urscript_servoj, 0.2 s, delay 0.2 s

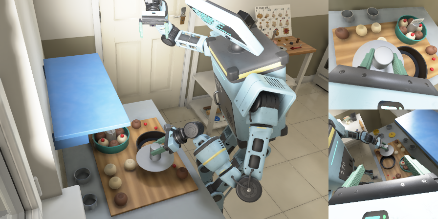R joints 95 48 -27 104 -58 93 -22, 420 -194 520, 3 82 -57, 100 -3 1, 110. L joints 33 42 -34 137 -164 76 40, 453 191 151, 73 -19 -65, -26 -97 0, 47. Torso joints 464. Base. Camera 611 1079 1052, -16 -78 -60, -99 16 6
servoj([1.6552, 0.8355, -0.4669, 1.8082, -1.0187, 1.6304, -0.3794]) # right
rq_move(0) # right
servoj([0.5710, 0.7382, -0.5883, 2.3890, -2.8704, 1.3295, 0.6956]) # left
rq_move(147) # left
set_torso([0.464])
set_base([0.000, 0.000, 0.0000])

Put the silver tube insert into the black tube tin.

servoj([1.6577, 0.8359, -0.4657, 1.8074, -1.0174, 1.6316, -0.3791]) # right
servoj([1.0915, 0.9581, -1.2065, 2.4004, -2.8688, 1.2717, 1.1539]) # left
rq_move(164) # left
